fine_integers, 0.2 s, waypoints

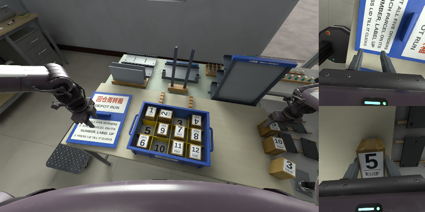R 458 -642 857, 0 0 -100, -16 -99 0, 53. L 433 323 963, 0 0 -100, 100 0 0, 40. Base. Head 0 54. Camera 129 -1 1513, 58 0 -81, 0 -100 0
45804,-64182,85674,31281,-2511,-62,5291,43289,32278,96301,-22244,-22166,17,3967,0,0,0,-11,9427

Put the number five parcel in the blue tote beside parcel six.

45670,-64026,85813,31279,-2512,-64,4867,43293,32275,96302,-22249,-22173,14,3967,4,-1,-3,-7,9429
